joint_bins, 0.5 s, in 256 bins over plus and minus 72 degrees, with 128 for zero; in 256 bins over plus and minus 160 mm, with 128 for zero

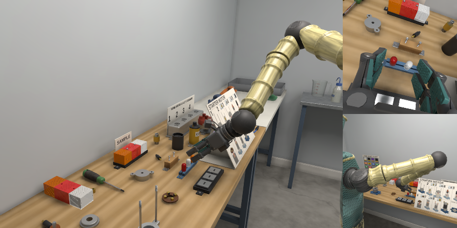R joints 114 55 32 134 14 58 112, 651 -266 966, 73 2 -68, 2 -100 0, 62. Torso joints 771. Camera 284 647 1435, 45 -84 -31, -88 -48 3

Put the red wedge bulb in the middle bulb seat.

122 119 131 116 129 123 132 81 129
